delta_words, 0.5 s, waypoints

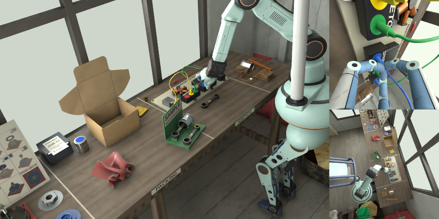R 133 876 1473, -18 70 69, -16 -72 68, 1, tips 0 -7 130, 9 2 134, -8 2 134. Base. Camera 947, -6 58 81, 99 11 0

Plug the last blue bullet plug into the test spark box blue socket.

R left 1 up 4 tipaway 0 close 1t500505497i487495490m514495490 B500500500
